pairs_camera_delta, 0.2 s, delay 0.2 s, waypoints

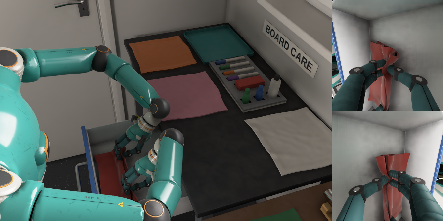R -116 255 1063, -57 71 41, -76 -27 -59, 1, tips 0 -7 143, 12 11 146, -12 10 146. L -157 159 1167, -57 71 41, 76 28 58, 2, tips 0 8 142, 12 -11 146, -12 -12 146. Base. Camera 1622, -1 -73 -68

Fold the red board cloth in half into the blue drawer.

R: position x=+6 y=+0 z=+3 rotation rx=+0.2 ry=+0.1 rz=-0.1 grip=-1 thumb thumb_x=+0 thumb_y=+15 thumb_z=-8 index index_x=+0 index_y=-17 index_z=-8 middle middle_x=+0 middle_y=-16 middle_z=-7 | L: position x=+6 y=-1 z=+1 rotation rx=-0.1 ry=+0.3 rz=-0.5 grip=-2 thumb thumb_x=+0 thumb_y=-15 thumb_z=-7 index index_x=+0 index_y=+15 index_z=-7 middle middle_x=+0 middle_y=+17 middle_z=-8 | base forward=+1 left=+0 turn_left=+0.0
